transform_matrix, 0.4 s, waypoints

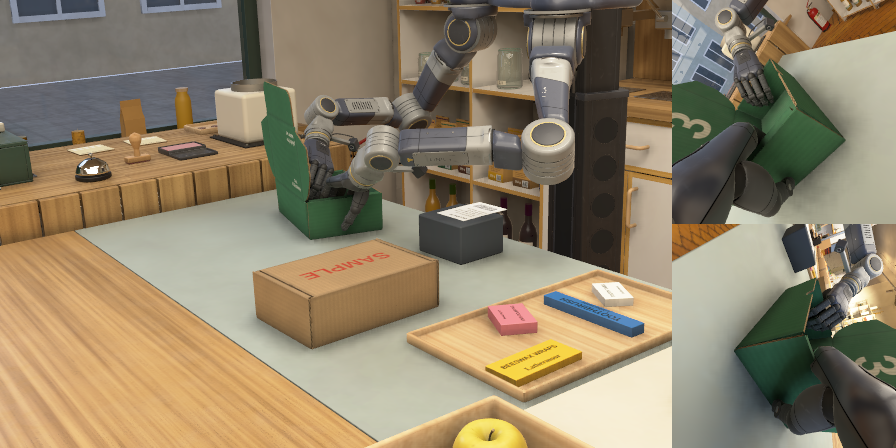R 529 -124 823, 50 15 -85, -12 99 10, 6, tips 16 41 123, 20 62 124, 4 61 125, -12 62 121, -28 63 109. L 511 122 826, 26 -16 -95, -2 98 -17, 4, tips 14 -39 121, 20 -58 124, 4 -58 124, -13 -59 122, -28 -61 109. Base. Camera 956 1789 1338, -24 -93 -28, -96 26 -5
right matrix: -0.857 -0.123 0.501 0.529 -0.057 0.988 0.146 -0.124 -0.513 0.096 -0.853 0.823; gripper: 0.006; thumb: 0.016 0.041 0.123; index: 0.020 0.062 0.124; middle: 0.004 0.061 0.125; ring: -0.012 0.062 0.121; little: -0.028 0.063 0.109
left matrix: -0.965 -0.020 0.263 0.511 -0.065 0.985 -0.163 0.122 -0.256 -0.174 -0.951 0.826; gripper: 0.004; thumb: 0.014 -0.039 0.121; index: 0.020 -0.058 0.124; middle: 0.004 -0.058 0.124; ring: -0.013 -0.059 0.122; little: -0.028 -0.061 0.109
base: 0.000 0.000 0.000

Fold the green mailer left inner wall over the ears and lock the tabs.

right matrix: -0.846 -0.125 0.518 0.529 -0.061 0.988 0.140 -0.122 -0.530 0.087 -0.844 0.819; gripper: 0.000; thumb: 0.014 0.049 0.120; index: 0.021 0.060 0.123; middle: 0.004 0.060 0.124; little: -0.027 0.062 0.110
left matrix: -0.958 0.028 0.284 0.513 -0.068 0.944 -0.322 0.120 -0.277 -0.328 -0.903 0.831; gripper: 0.000; thumb: 0.019 -0.066 0.108; index: 0.020 -0.043 0.118; middle: 0.004 -0.050 0.120; ring: -0.012 -0.053 0.119; little: -0.028 -0.058 0.109
